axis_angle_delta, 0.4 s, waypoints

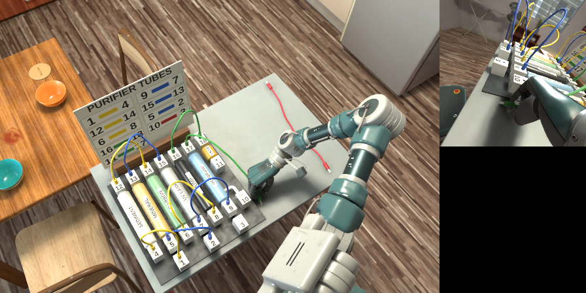R 290 -347 817, -11 28 -95, 64 75 15, 0, tips 15 36 123, 16 59 124, 7 44 66, -10 40 59, -21 40 53. Base. Camera 132 190 2092, 25 -43 -87, -87 -49 -1

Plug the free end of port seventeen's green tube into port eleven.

position: 0.0 0.0 -0.1; thumb: 0.2 2.0 -0.8; index: 0.3 -2.0 -0.8; middle: 0.0 0.0 -0.3; ring: 0.0 0.1 -0.2; little: 0.0 0.1 -0.1
base: 0.0 0.0 0.0
